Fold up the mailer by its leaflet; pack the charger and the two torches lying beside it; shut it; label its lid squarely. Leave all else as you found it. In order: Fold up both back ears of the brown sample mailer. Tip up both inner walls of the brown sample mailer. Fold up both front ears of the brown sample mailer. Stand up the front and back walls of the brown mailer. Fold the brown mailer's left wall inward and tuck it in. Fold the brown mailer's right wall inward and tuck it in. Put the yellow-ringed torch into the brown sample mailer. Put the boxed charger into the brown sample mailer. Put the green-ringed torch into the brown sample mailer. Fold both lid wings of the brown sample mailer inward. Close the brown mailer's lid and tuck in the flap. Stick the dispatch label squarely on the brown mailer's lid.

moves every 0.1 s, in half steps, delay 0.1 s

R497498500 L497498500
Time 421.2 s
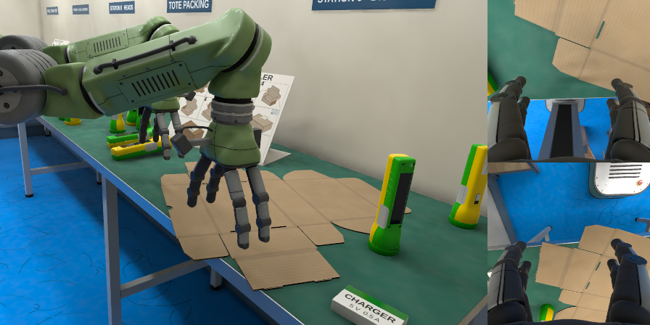C518 R499564381500600500441500581126t518426647i518574647m482574647r482426647e424520380 L454564470500600500559500419126t518574647i518426647m482426647r482574647e379517463

B504498495
B513493481
B524487464
B534481449
B540476439
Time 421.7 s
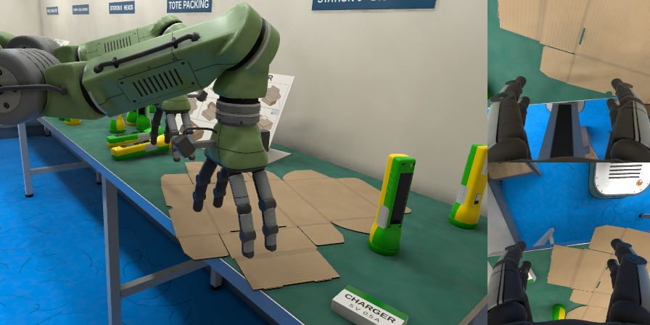C518 R504563369501600500449500586126t518426647i518574647m482574647r482426647e431520375 L469563462500600500551500414126t518574647i518426647m482426647r482574647e394517462

B543474436
B541476439
B535480447
B525485460
B513492479
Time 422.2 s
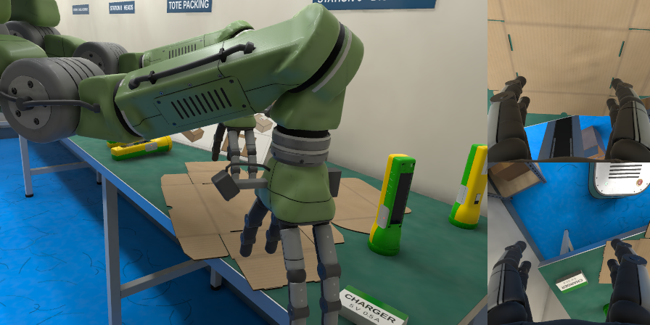C518 R519565339499600500468499595126t518426647i518574647m482574647r482426647e446520362 L503564438499600500532501405126t518574647i518426647m482426647r482574647e428517454

hold
hold
hold
hold
hold
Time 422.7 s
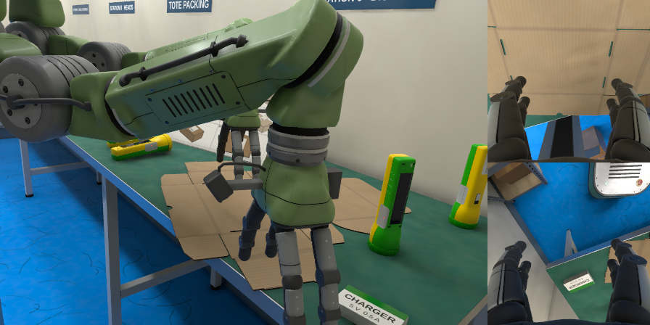C518 R517564338500600500469500595126t518426647i518574647m482574647r482426647e446520361 L502564437500600500531500405126t518574647i518426647m482426647r482574647e429517454

hold
hold
hold
hold
hold
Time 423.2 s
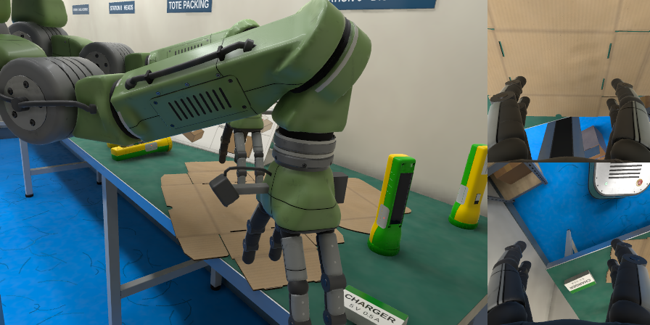C518 R518564338500600500469500595126t518426647i518574647m482574647r482426647e446520361 L503564437500600500531500405126t518574647i518426647m482426647r482574647e429517454

R499494501 L499494501
R500484500e503484500 L500482500e503484500
R500466500e501468499 L500466500e503468500
R497450500e501456499 L497454500e501456499
R496446502e501452499 L496450502e500452500
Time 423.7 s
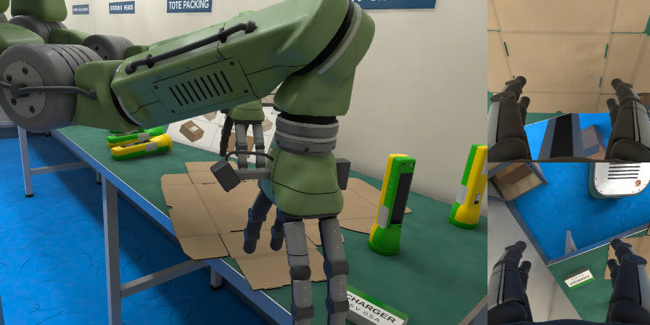C518 R518557338500600500469500595126t518426647i518574647m482574647r482426647e447514361 L503557437500600500531500405126t518574647i518426647m482426647r482574647e430511453

R496450502e501454499 L496452502e500454500
R497454503e503456500 L497454503e501456501
R499460501e500460500 L499460501e500460500
R499470501e500466500 L499470501e500466500
Re500482500 Le500482500
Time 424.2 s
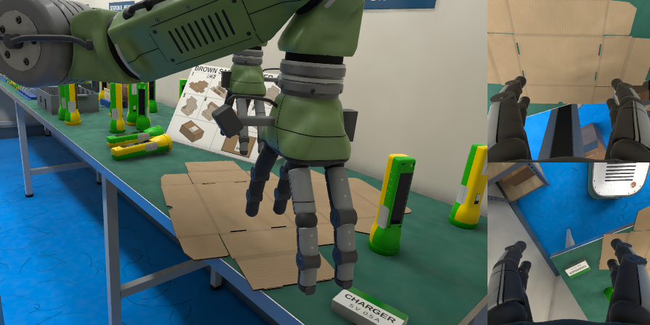C518 R518546338500600500469500595126t518426647i518574647m482574647r482426647e447502361 L503546437500600500531500405126t518574647i518426647m482426647r482574647e430499453

hold
hold
hold
hold
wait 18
R505500518t500503500i500498500m500498500r500502500 L501500517500478500500t500497500i500503500m500503500r500497500
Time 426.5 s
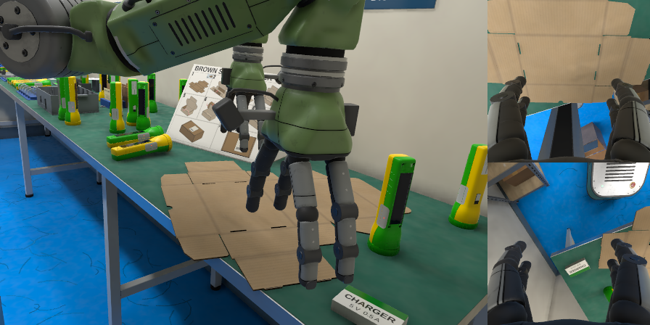C518 R518546338500600500469500595126t518426647i518574647m482574647r482426647e446502361 L503546437500600500531500405126t518574647i518426647m482426647r482574647e429499454

R510504536503500500500t500505501i500493502m500493502r500507502 L502504534501454501500t500495502i500507503m500507503r500493503
R514504545t500502500i500498500m500498500r500502500 L503506541500444503500t500498500i500502500m500502500r500498500
R514506545501500501500t500504499i500496499m500496499r500504499 L503506541500444503500t500496499i500504499m500504499r500496499
R515506543501500501500t500503499i500498499m500498499r500502499 L505506539501446501500t500498499i500502499m500502499r500498499
R513506542503500500500t500504499i500497499m500497499r500503499 L503506538501446501500t500497499i500503499m500503499r500497499
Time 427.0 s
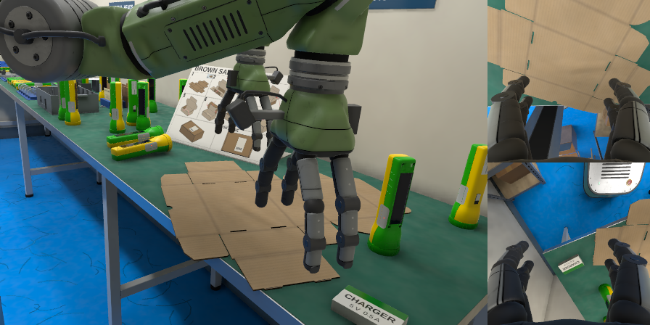C518 R521548348499600501469498595121t518432647i518568647m482568647r482432647e449503363 L504547446498600500568502427121t518569647i518432647m482432647r482568647e431501456

R513504542t500503500i500496500m500496500r500504500 L503506538503446503500t500497500i500504500m500504500r500496500
R513504542503500500500t500504500i500495500m500495500r500505500 L503506538503446503500t500496500i500504500m500504500r500496500
R515506543i500495500m500495500r500505500 L503506541501444501500t500496500i500504500m500504500r500496500
R515506543503498500500t500503500i500495500m500495500r500505500 L503506541501446501500t500497500i500504500m500504500r500496500
R513504542503498500500t500503500i500495500m500495500r500505500 L505506539501446501500t500497500i500504500m500504500r500496500
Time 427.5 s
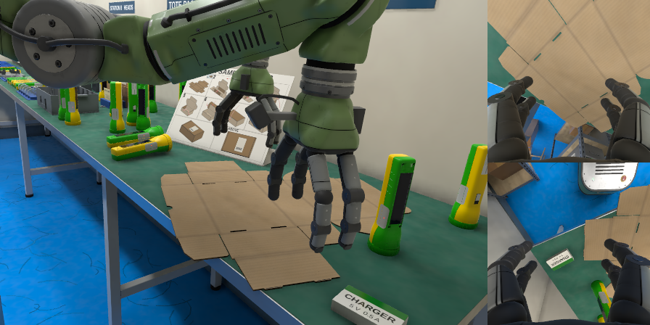C518 R526550359498600503469496595108t518437646i518562647m482562647r482438647e452504365 L506550456496600500595504470109t518563647i518438647m482438647r482562647e433504460

R512506543503500500500t500505500i500495500m500495500r500505500 L503506538500446503500t500495500i500504500m500504500r500496500
R513506542503500500500t500503500i500495500m500495500r500505500 L503506538500446503500t500497500i500504500m500504500r500496500
R513506542503500500500t500505500i500495500m500495500r500505500 L502506540501446501500t500495500i500504500m500504500r500496500
R513508542504500501500t500503500i500495500m500495500r500505500 L502510540501446501500t500497500i500504500m500504500r500496500
R513510542t500505500i500495500m500495500r500505500 L503512538501446501500t500495500i500504500m500504500r500496500
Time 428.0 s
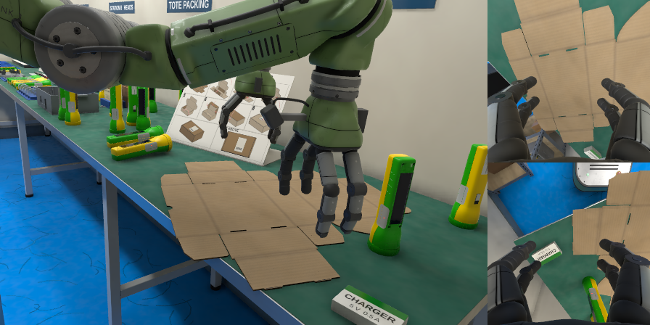C518 R530552370498600506468494595095t518444646i518554647m482554647r482446647e457506367 L507552466494600498598506521097t518557647i518443647m482443647r482557647e436506464

R513512542503500500500i500495500m500495500r500505500 L505514539499446501500t500492500i500504500m500504500r500496500
R515514543504500498500t500505500i500495500m500495500r500505500 L505514539499446501500t500495500i500504500m500504500r500496500
R515516543i500495500m500495500r500505500 L502516540499446501500t500493500i500504500m500504500r500495500
R513518542503500500500t500506500i500495500m500495500r500505500 L502516540497446500500t500498500i500505500m500505500r500495500
R512518540t500503500i500495499m500495499r500505499 L502518540497446500500t500494499i500505500m500505500r500495500
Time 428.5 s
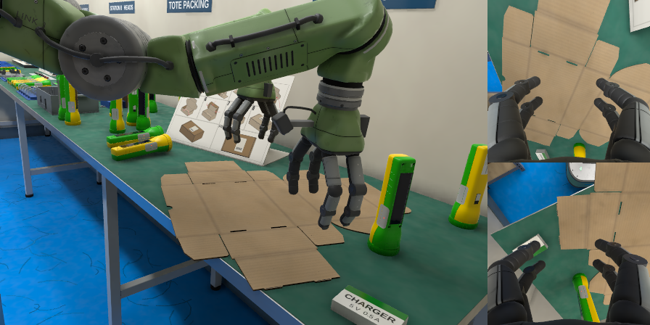C518 R535556382497600508468491594081t518450646i518547647m482547647r482453647e461508371 L509556477494600493574509567083t518548647i518449647m482449647r482550647e438510469

R513516542503500500500t500505500i500495496m500495496r500505496 L505518539499446501500t500493495i500507499m500507499r500495500
R513516542503500500500i500495495m500495495r500505495 L503518538499446501500i500505499m500505499r500495499
R513518542503500500500t500506497i500495493m500495493r500505493 L502516540497444500500t500495494i500505496m500505496r500495497
R513518542503500500500t500504496 L503518538497444500500t500496495i500506493m500506493r500495495
R513518542503500500500t500505493i500496493m500496493r500504493 L503518538497446500500t500496494i500505493m500505493r500495493
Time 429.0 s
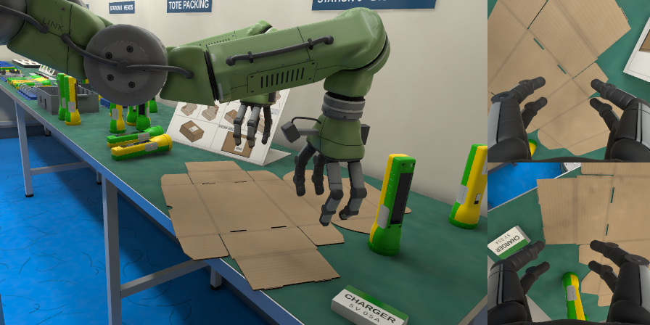C518 R539561393496599510468489594065t518458645i518538640m482538640r482462640e466510375 L510561487498599488531512594065t518539640i518458644m482458644r482542645e439514474

R515518540503500500500t500505493i500497495m500497495r500503495 L503516538499446501500t500497496i500504493m500504493r500496493
R515518540503500500500t500504494i500496493m500496493r500504493 L503518538499446501500i500504493m500504493r500496493
R513518539504500498500t500503495i500497495m500497495r500503495 L503520535499444501500i500505493m500505493r500496493
R513522536t500503496i500497497m500497497r500503497 L504524531499448499500i500505495m500505495r500495494
R514534529503500500500t500503496e520494513 L508534524499464499500t500501503i500503499m500503499r500496499e497506506
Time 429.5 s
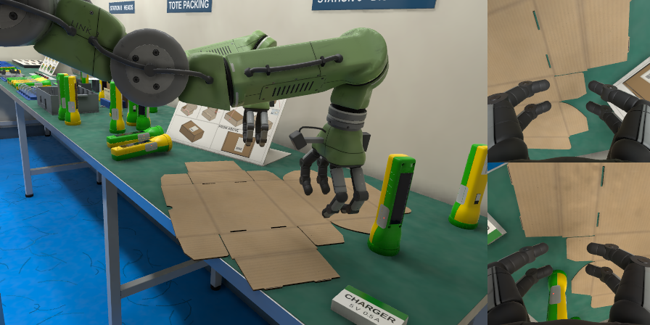C518 R543567405496599512468487594052t518465635i518532631m482532631r482468631e471510379 L512567498503599487481514597052t518535635i518467633m482467633r482534634e439517478

R514544523t500504496 L512544516500480500500t500493500i500511496m500511496r500488497e507496507
R514554518t500503500i500495498m500495498r500505498 L516552509t500498497i500500499m500500499r500499498
R513554512t500505500i500491497m500491497r500509497 L517554502t500496495i500502498m500502498r500499497
R507534507t500499500i500499500m500499500r500500501 L510534498t500500497i500495501m500495501r500505500
Rt500499498i500504501m500504501r500496501 Lt500499498
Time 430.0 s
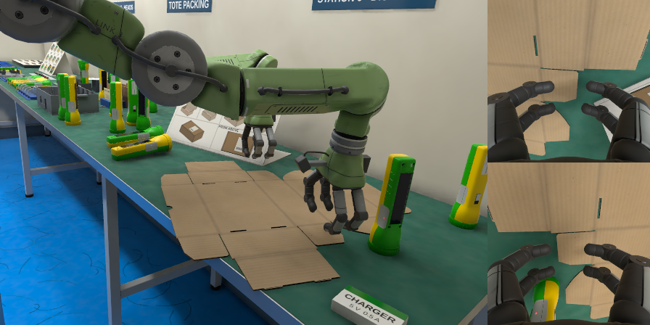C518 R547580410495599513468486594040t518470632i518526629m482526629r482474629e476510381 L516580501504599487468514594044t518531633i518472630m482472630r482529630e442516480

Lt500500498
Rt500500499i500503501m500503501
R497498497
hold
hold
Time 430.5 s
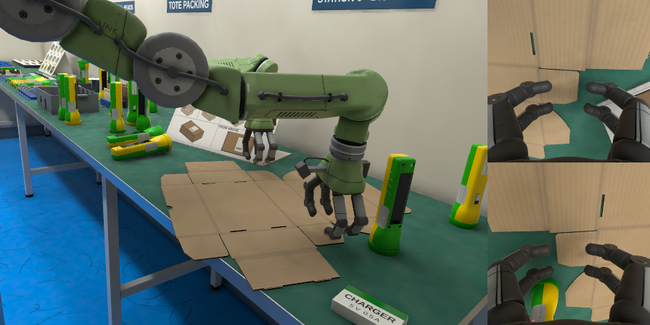C518 R547580410496599513468486594047t518469630i518531631m482531631r482469630e476510381 L516580501505599487468514594046t518531631i518469631m482469631r482531631e442517480

hold
hold
hold
hold
hold
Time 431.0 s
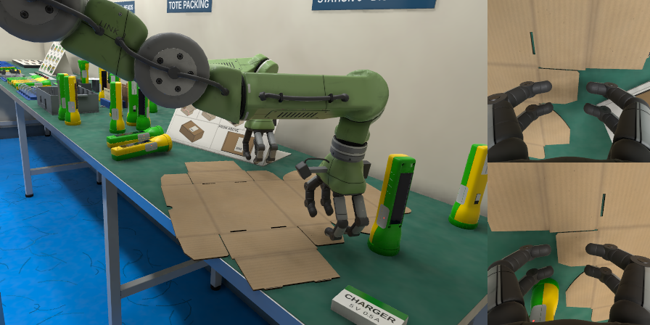C518 R548580410496599513468486594047t518469630i518531631m482531631r482469630e476510381 L516580501505599487468514594046t518531631i518469631m482469631r482531631e442517480

R496498499 L496498499
hold
R499496499
hold
R499498499
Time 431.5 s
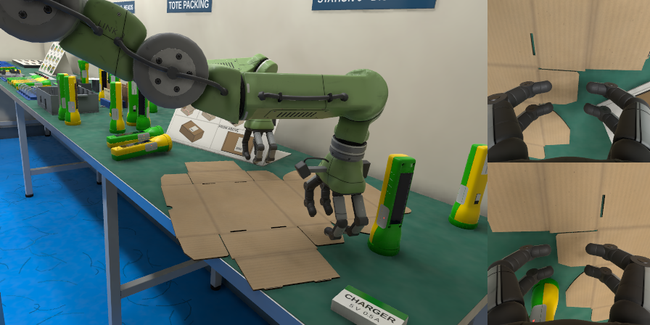C518 R547580410496599513468486594047t518469630i518531631m482531631r482469630e476510381 L516580501504599487468514594046t518531631i518469631m482469631r482531631e441517480

R497502500 L499500499
R497516500 L500514497
R499530499 L501530496
R499538499 L503538497
R499534501 L503534497
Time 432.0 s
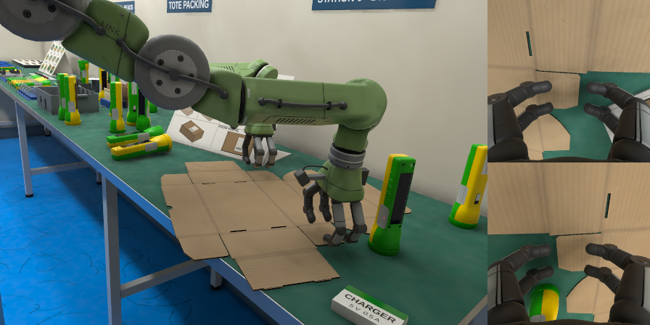C518 R547586410495599513468486594047t518469630i518531631m482531631r482469630e477511381 L517586500504599487468514594046t518531631i518469631m482469631r482531631e442517480

R496520507 L501520490
R491504513 L502504483
R490500518r500500501 L503498481
R491498516 L502498483
R495494512 L502492489
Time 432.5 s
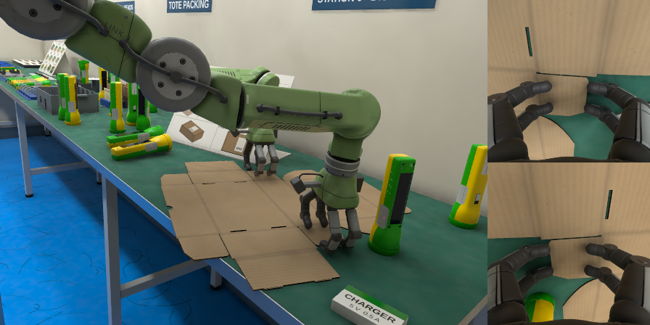C518 R547588413496599513468487594048t518467631i518531631m482531631r482467631e476512382 L518588497504599487468513594048t518533631i518469631m482469631r482533631e443517479

R496488507t500503500 L502486491497500500500
R496480507t500505500r500504500 L501480493t500495499r500496499
R493472507t500506499r500505499 L500472492t500494499r500495499
R492466512t500505499i500499499m500499499r500504499 L501466487t500493498
R491462516t500507498i500495498m500495498r500507498 L502464483t500494499i500503499m500503499r500495499
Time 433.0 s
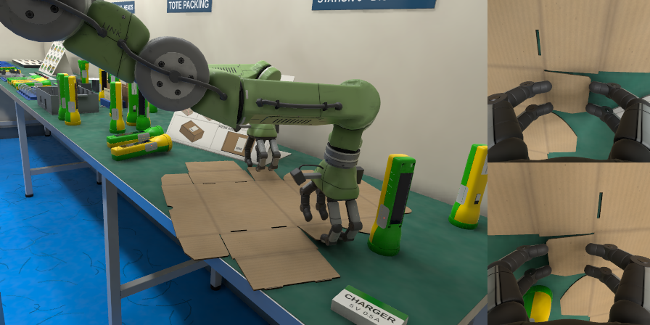C518 R546583414496599513468487594051t518464632i518531631m482531631r482465632e475511383 L518583496504599487468514594050t518535632i518469631m482469631r482534631e443517478

R488462522t500508498i500493498m500493498r500510498 L506462476t500493498i500506498m500506498r500492498
R487464529t500507498i500495499m500495499r500509498 L506462470
R483468536 L509466463
R481472542i500501500m500501500r500505499 L512472457t500496500i500501500m500501500r500495500
R480482546t500502501i500502501m500502501r500503501 L513480453t500498501i500499501m500499501r500498501
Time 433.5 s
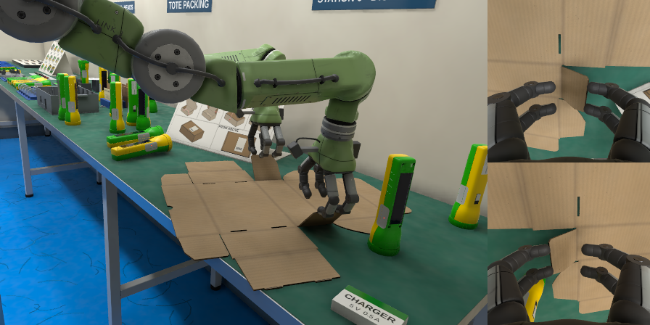C518 R544572421497599513468487594040t518469630i518525629m482525629r482470630e474509386 L521572489505599488468513594040t518531630i518474629m482474629r482530630e444515476

R480490549t500502500i500503501m500503501r500502500 L513488450t500498500i500497501m500497501r500498500
R480498549t500501501i500503501m500503501r500501501 L514496448r500499501
R480504549t500500501r500500501 L514502448t500500501i500497501m500497501r500500501
R480512549i500502501m500502501r500498502 L513510450r500502501
R481520545 L512518454
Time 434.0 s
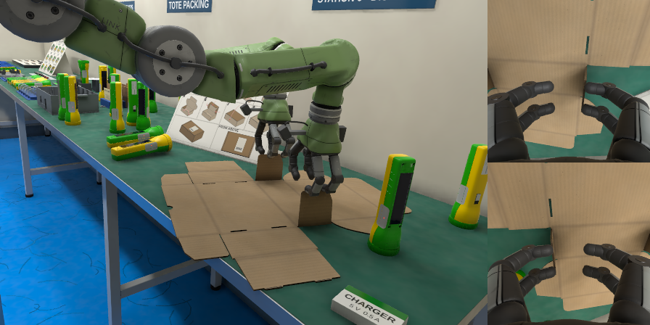C518 R539570434496599513468487594041t518472629i518529630m482529630r482473629e473508391 L525570476504599487468514594041t518528629i518471630m482471630r482527629e447514471

R486538528 L507538469i500499500m500499500
R493556510t500497502i500501500m500501500 L502556486r500503502
R497558503i500502500m500502500r500497501 L501556496t500502501i500498500m500498500r500503502
R497548500t500498500r500498500 L499546499t500502500r500502501
R496538499t500499500r500498501 L496538499
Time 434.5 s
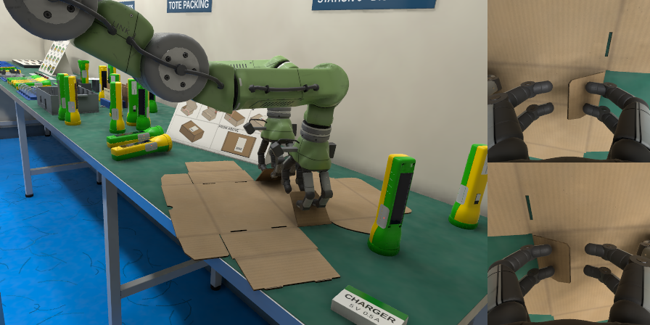C518 R538583438495599513468486594045t518469631i518531631m482531631r482470630e473511393 L527582472504599486468514594045t518531631i518469630m482469630r482530630e448516469

R496526499 L496526499
R496514499r500498501 L496514499
R499498499 L497498500
R501458496 L497458503r500502501
R502418489 L496416510
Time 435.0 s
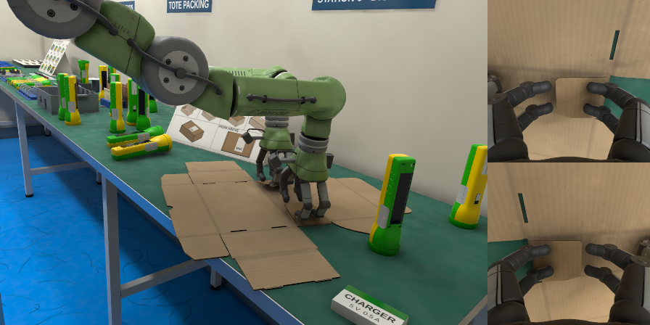C518 R538585438495599513468486594047t518469631i518531631m482531631r482469631e473512393 L526585472504599486468514594047t518532630i518469630m482469630r482531630e447516469

R506404473 L487404526
R507412450r500501500 L475414545
R502442426 L456444557r500500499
R491474408e481498458 L438474568e485504513
R484494399 L426494570r500499500e454520524
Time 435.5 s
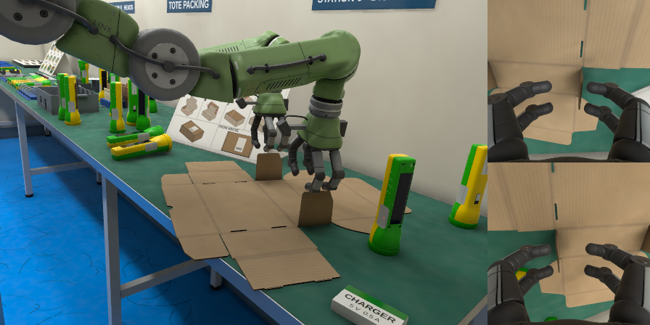C518 R539566425496599514468486594047t518469631i518531631m482531631r482468631e471509387 L520566483505599486468515594047t518532630i518469630m482469630r482532631e443515472

R482502395 L421500572
R478512396 L418512569t500499500
R477518401 L421518566
R475532405 L422532562
R476542408 L424542558
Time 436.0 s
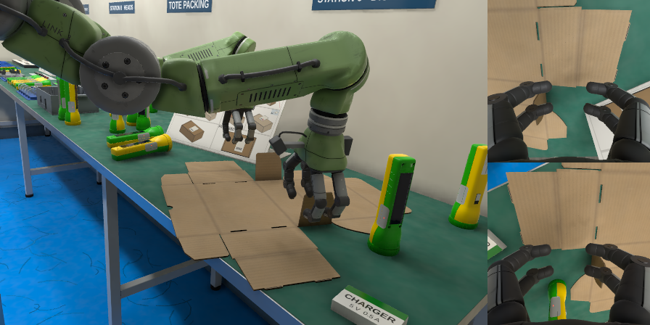C518 R533569396496599514468485594047t518469631i518531631m482531631r482469631e460514373 L497569503505599486468515594046t518531630i518469630m482469630r482531631e426522477

R474548409 L423550555
R473550416 L429550552
R480554442 L448552534
R489550471 L474550517
R495532490 L490534505
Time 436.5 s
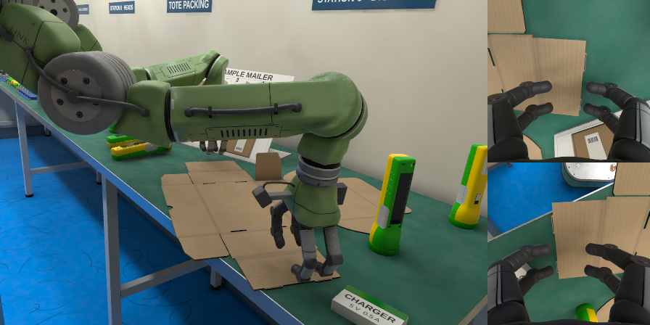C518 R528583378495599514468485594047t518469631i518531631m482531631r482469631e454519368 L482583514505599486468515594046t518531630i518469630m482469630r482531631e417527477

hold
R500500500
hold
hold
hold
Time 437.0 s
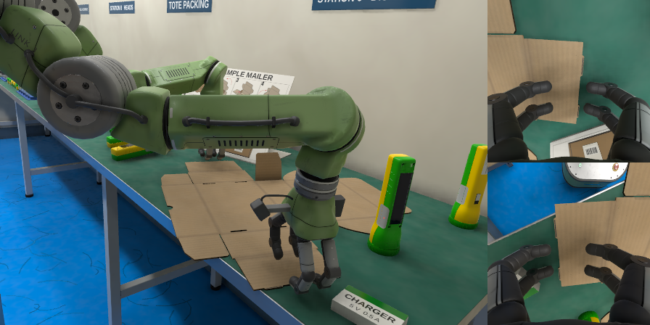C518 R528585377496599513468486594047t518469631i518531631m482531631r482469631e454519368 L482585514504599486468514594046t518531630i518469630m482469630r482531631e417527477

hold
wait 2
R497512500 L501514499
R494526503 L503528497
R492520512 L504520490501502501500
R492504517 L505504483
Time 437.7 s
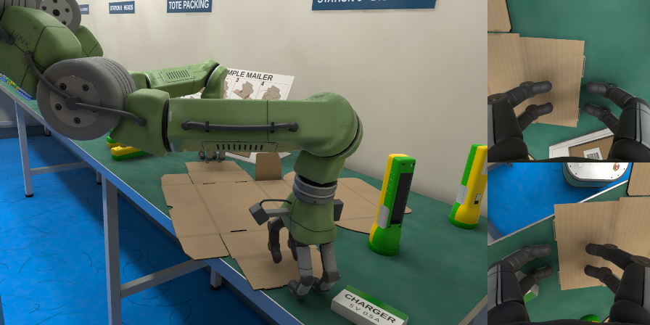C518 R528588378496599513468486594047t518469631i518531631m482531631r482469631e453520368 L482588514504599486468514594046t518531630i518469630m482469630r482531630e417527477

R490500520 L505500477500500500500
R491498519 L503498479
R492494515500500500500 L502494483t500499500r500499500
R493488510t500504499 L501488487t500496499
R495480509t500507498r500506498 L501480490t500494498r500495499
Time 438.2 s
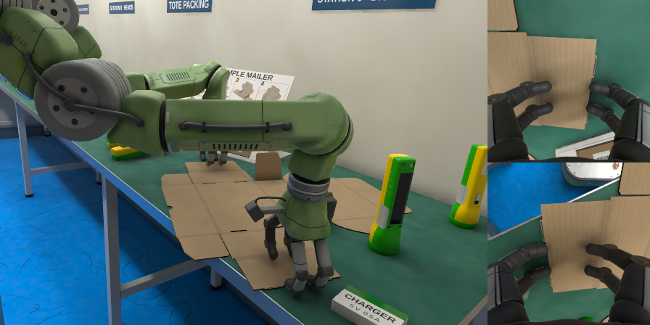C518 R527587382496599512468487594052t518463632i518531631m482531631r482464632e452520369 L483587510504599488469513594052t518537632i518469630m482469630r482536632e417528475

R495474509t500509498r500507498 L501474490t500492498r500493498
R492468515r500508498 L502468486t500491497r500492498
R491462519t500510498r500509498 L503462481t500490497r500491498
R488460525t500511497r500509497 L506460473t500489497
R487464532t500512497r500510497 L508464467r500490497
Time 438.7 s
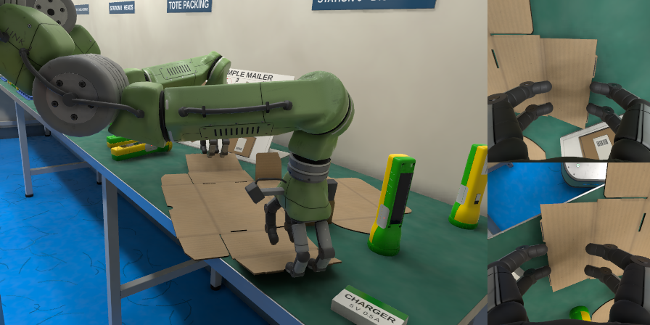C518 R526579383497599512468488594051t518464632i518531631m482531631r482465631e451518370 L484579509504599488469512594050t518535631i518469630m482469630r482535631e417526475

R482468541r500510497 L511468458t500489498
R482474543t500511497 L512474454t500490498r500491498
R487490532 L508488467
R491500510t500505500r500503501 L498500487t500495500r500496501
R486492479t500502502r500499503 L476492508t500498501r500500502
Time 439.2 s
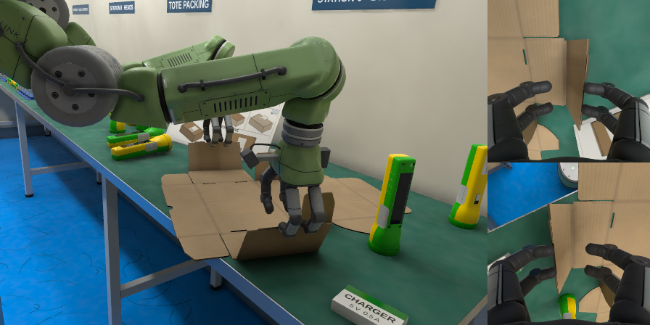C518 R524570390497599512468488594040t518475627i518531631m482531631r482476627e450517371 L487570501504599488469512594041t518526628i518469630m482469630r482525627e418525473

R472480456t500500502r500497503 L451482518t500500502r500502503
R442476453t500495502r500496502 L426478501t500505502r500504502
R411488468t500493501r500495501 L410486475t500506501r500505501
R405506489t500494501e415502493 L417504455t500505501
R414522509e423502495 L436522442
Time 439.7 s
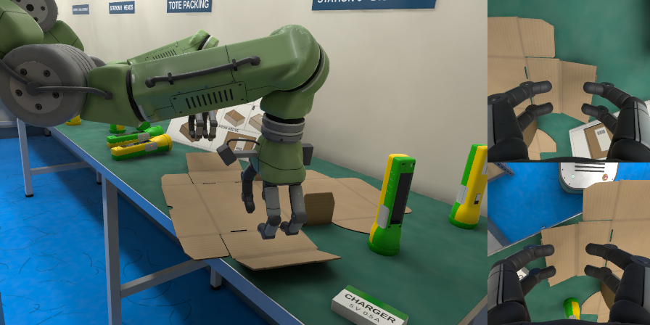C518 R510568382497599513468487594045t519471630i518531631m482531631r482471630e433517368 L470567500504599487469514594044t518529630i518469630m482469630r482529630e403526466

R501500501500500500500e503500500 L501500501500500500500
Lt500501500
hold
hold
R494498497
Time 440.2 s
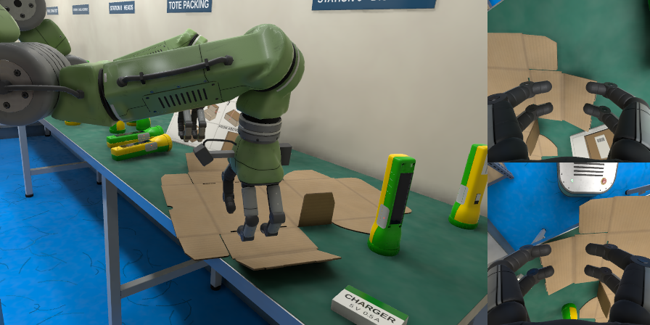C518 R508568383496599513468487594046t519469630i518531631m482531631r482469630e434517368 L469568499504599487468514594046t518531631i518469630m482469630r482530630e404526466

hold
Re503506500 L494498497
hold
hold
hold
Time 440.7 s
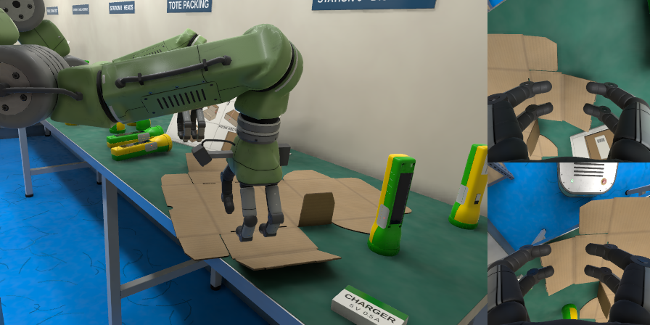C518 R507568382497599513468487594046t519469630i518531631m482531631r482469630e434518368 L468568498505599487468514594046t518531631i518469630m482469630r482530630e403526466

hold
Re513546501
hold
hold
hold
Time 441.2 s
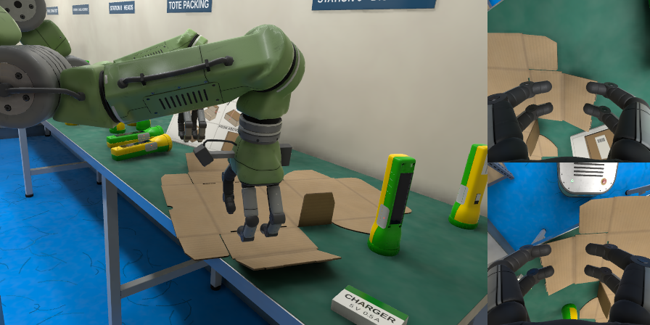C518 R507568382496599513468487594046t519469630i518531631m482531631r482469630e434518368 L469568498504599487468514594046t518531631i518469630m482469630r482530630e403526466

R472520516 L489520471
R446542532 L477542442
R434550537501500501500 L468550431
R438548536501500501500 L470548435
R459546525 L481546456
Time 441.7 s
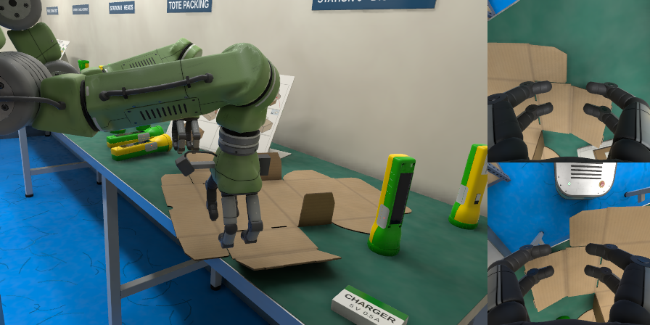C518 R497577389496599513468486594046t519469630i518531631m482531631r482469630e423521367 L464577487504599487468513594046t518531631i518469630m482469630r482531630e393530460

R481544515 L493546478
R496544507 L501544493
R499542504 L501540496
R496524507 L502524491
R492506515 L503506484
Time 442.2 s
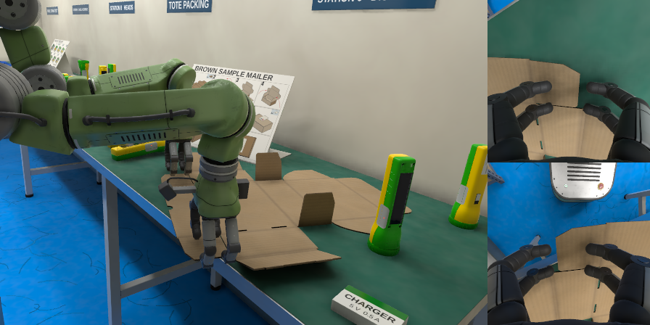C518 R493588392495599513468486594046t519469630i518531631m482531631r482469630e421524366 L463588482504599487468514594046t518531631i518469630m482469630r482531630e390532459

R491500516 L502500480
R492498515r500499501 L502498483
R495494512 L502492489
R496488507r500502500 L501488493t500497500r500498500
R497480506t500505499r500504500 L501480493t500495499
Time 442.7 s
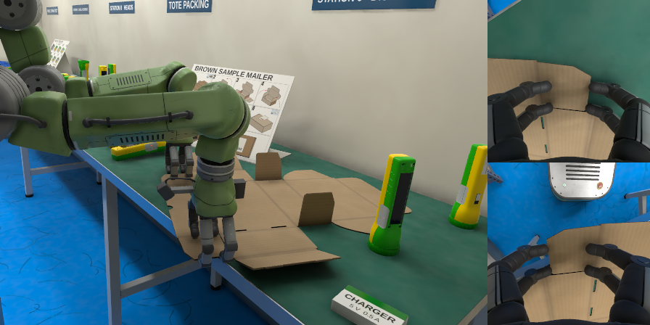C518 R492588395496599513468487594051t519465632i518531631m482531631r482465631e420524366 L464587479504599488468513594050t518535632i518469630m482469630r482534631e390532459

R496474507t500506498r500505499 L501474493r500496499
R493468510t500507498 L501468490t500493498r500495499
R492464515t500508498r500506499 L503464484t500492498r500494499
R491462522t500508498r500507499 L505462477
R489462527t500509497 L507462471497500500500t500491497r500493498
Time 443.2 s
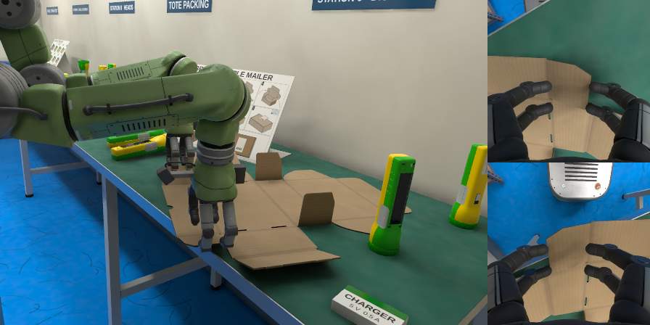C518 R491580397496599513468487594050t519465632i518531631m482531631r482466631e421522365 L464580477505599488468513594050t518535632i518469630m482469630r482534631e390531459

R486466536t500509497r500508498 L509466463t500491497r500493498
R484472542t500509498 L512472457t500491498r500493499
R482480546 L513480453
R481488548r500503501 L515488451
R483496549r500500502 L513494450t500498501r500501502
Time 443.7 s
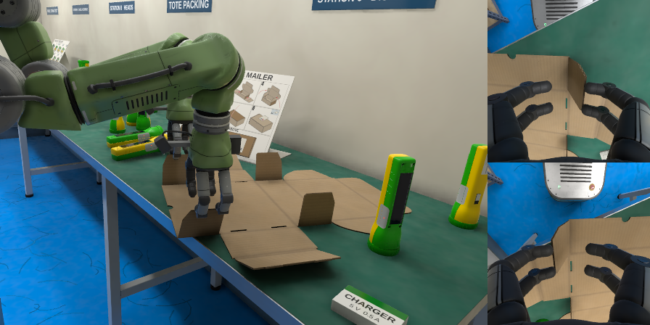C518 R488570406497599512468487594042t519474628i518531631m482531631r482474628e422521365 L468570468505599488469513594041t518526628i518469630m482469630r482525628e393529461

R483502549t500500502r500497503 L513500450t500501502r500504503
R481508548t500498502r500495504 L515508451t500502502r500506504
R484516545t499496503r500493504 L515516454t500504502r500507504
R490536529t499495503r500492504 L508536470t500505502r500508504
R495554512t500494503r500491504 L504554487t500505503r500509504
